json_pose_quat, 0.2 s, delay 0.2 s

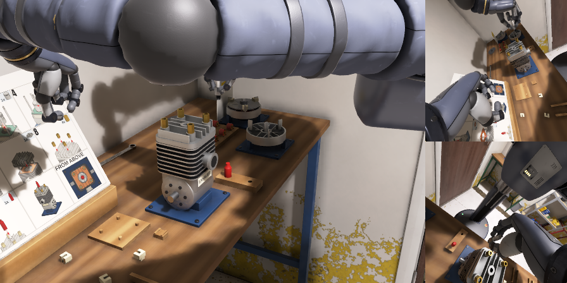R 410 -76 1072, -1 1 -100, -99 17 1, 10, tips 16 35 124, 24 61 125, 7 59 125, -10 43 56, -22 42 51. L 599 210 1093, 0 0 -100, -2 100 0, 12, tips 17 -28 106, 17 -67 108, 7 -43 74, -10 -40 66, -22 -39 59. Base. Camera 176 841 1380, 24 -88 -42, -97 -25 -1
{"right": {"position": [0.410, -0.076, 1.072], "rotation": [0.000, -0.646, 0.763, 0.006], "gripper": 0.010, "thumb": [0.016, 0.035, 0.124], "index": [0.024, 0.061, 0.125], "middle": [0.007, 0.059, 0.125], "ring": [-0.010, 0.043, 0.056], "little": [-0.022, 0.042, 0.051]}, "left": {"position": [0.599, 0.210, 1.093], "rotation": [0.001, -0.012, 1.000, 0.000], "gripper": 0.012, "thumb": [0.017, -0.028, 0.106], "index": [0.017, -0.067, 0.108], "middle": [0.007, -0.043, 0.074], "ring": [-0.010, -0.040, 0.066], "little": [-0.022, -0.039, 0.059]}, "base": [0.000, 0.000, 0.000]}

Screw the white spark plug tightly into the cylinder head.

{"right": {"position": [0.458, -0.033, 1.061], "rotation": [-0.005, -0.805, 0.593, 0.004], "gripper": 0.000, "thumb": [0.016, 0.046, 0.121], "index": [0.023, 0.055, 0.123], "middle": [0.006, 0.054, 0.123], "ring": [-0.010, 0.044, 0.056]}, "left": {"position": [0.599, 0.211, 1.093], "gripper": 0.013, "index": [0.017, -0.067, 0.107], "little": [-0.021, -0.039, 0.059]}}
